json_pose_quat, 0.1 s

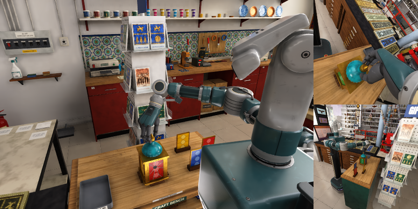R 484 182 1024, 1 -1 -100, -71 71 -1, 31, tips 14 23 124, 24 68 125, 7 68 125, -10 43 56, -22 41 51. Base. Camera -198 266 1482, 91 -15 -40, -17 -99 -2
{"arm": {"position": [0.484, 0.182, 1.024], "rotation": [0.001, -0.382, 0.924, -0.007], "gripper": 0.031, "thumb": [0.014, 0.023, 0.124], "index": [0.024, 0.068, 0.125], "middle": [0.007, 0.068, 0.125], "ring": [-0.010, 0.043, 0.056], "little": [-0.022, 0.041, 0.051]}, "base": [0.000, 0.000, 0.000]}

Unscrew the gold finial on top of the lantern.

{"arm": {"position": [0.483, 0.182, 1.025], "rotation": [0.002, -0.143, 0.990, 0.000], "gripper": 0.034, "thumb": [0.015, 0.023, 0.124], "index": [0.024, 0.071, 0.125], "middle": [0.007, 0.071, 0.125], "ring": [-0.010, 0.041, 0.061], "little": [-0.021, 0.040, 0.056]}}
